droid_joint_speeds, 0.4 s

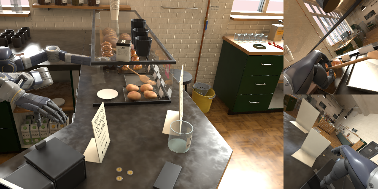R joints -6 109 61 100 -56 -99 -68, 457 -470 202, 36 -12 -93, 88 -29 38, 96, tips 15 -12 123, 21 106 124, 4 106 125, -13 107 122, -28 104 102. L joints 28 93 -98 44 18 -47 91, 822 372 79, 62 32 -72, -58 -44 -69, 1, tips 17 -35 107, 19 -56 108, 7 -45 63, -10 -43 56, -22 -42 50. Torso joints 491. Camera 645 -1258 750, 17 86 -49, 98 -17 5

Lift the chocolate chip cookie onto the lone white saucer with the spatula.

[0.00, 0.00, 0.00, -0.01, 0.00, 0.00, 0.00, 0.00, 0.000, 0.000, 0.000, 0.000, 0.000, 0.000, 0.000, 0.000, 0.000, 0.000, 0.000, 0.000, 0.000, 0.000, 0.000, -0.33, -0.05, -0.15, 0.12, -0.34, -0.95, 0.35, 1.00, 0.000, 0.000, 0.000, 0.000, 0.000, 0.000, 0.000, 0.000, 0.000, 0.000, 0.000, 0.000, 0.000, 0.000, 0.000, -0.002]
